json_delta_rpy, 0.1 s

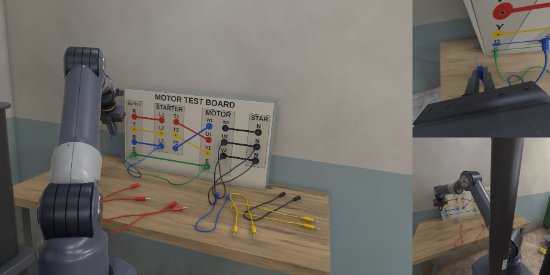R 657 298 174, 49 10 -87, 21 -98 0, 12. Base. Camera -459 -458 503, 92 30 -25, 32 -94 5

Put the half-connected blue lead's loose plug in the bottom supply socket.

{"arm": {"position": {"x": 4.8, "y": -0.7, "z": 1.1}, "rotation": {"roll": 0.0, "pitch": 0.1, "yaw": -3.2}, "grip": 0.00}}
